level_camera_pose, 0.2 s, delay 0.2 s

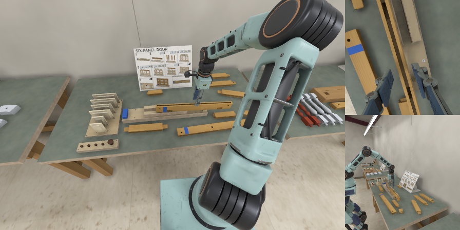R 142 580 560, -7 100 -1, -11 0 99, 42. Base. Camera 727, 0 79 61, 100 0 0
R536645390493600499489500599042 B500500500

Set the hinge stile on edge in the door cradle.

R536650390494600500489499599042
